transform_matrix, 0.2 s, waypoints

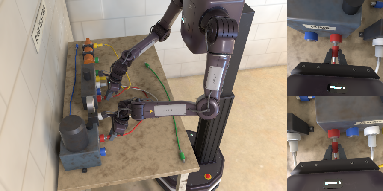R 537 -61 56, 41 0 -91, 1 -100 0, 18. L 540 229 55, 42 0 -91, -1 -100 0, 18. Base. Camera 513 1066 1088, -12 -72 -68, -99 17 -1
right matrix: 0.912 0.007 0.409 0.537 0.007 -1.000 0.001 -0.061 0.409 0.002 -0.912 0.056; gripper: 0.018
left matrix: 0.907 -0.008 0.422 0.540 -0.009 -1.000 -0.001 0.229 0.422 -0.003 -0.907 0.055; gripper: 0.018
base: 0.000 0.000 0.000

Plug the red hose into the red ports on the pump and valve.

right matrix: 0.910 0.002 0.415 0.555 0.001 -1.000 0.004 -0.061 0.415 -0.003 -0.910 0.057; gripper: 0.000
left matrix: 0.905 -0.010 0.425 0.555 -0.009 -1.000 -0.003 0.229 0.425 -0.001 -0.905 0.056; gripper: 0.000
